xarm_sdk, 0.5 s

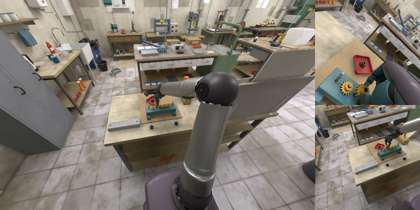R 624 28 151, 1 -1 -100, 100 8 1, 6, tips 15 31 124, 16 60 125, 7 45 63, -10 42 56, -22 41 51. Base. Camera 23 138 709, 71 -14 -69, -19 -98 0
arm.set_servo_cartesian([623.7, 27.9, 151.1, 179.5, 0.5, 94.4])
arm.set_gripper_position(55)
arm.move_thumb(15.4, 31.3, 124.2)
arm.move_index(15.5, 60.2, 125.4)
arm.move_middle(7.0, 44.7, 62.6)
arm.move_ring(-10.4, 41.9, 56.1)
arm.move_little(-21.8, 41.1, 51.1)
base.move(0.0, 0.0, 0.0)

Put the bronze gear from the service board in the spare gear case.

arm.set_servo_cartesian([623.6, 27.3, 143.8, 179.4, 0.5, 94.4])
arm.set_gripper_position(0)
arm.move_thumb(17.0, 50.1, 117.7)
arm.move_index(18.3, 43.1, 119.0)
arm.move_middle(6.9, 44.7, 62.5)
arm.move_ring(-10.6, 42.1, 55.9)
arm.move_little(-21.4, 41.1, 51.0)
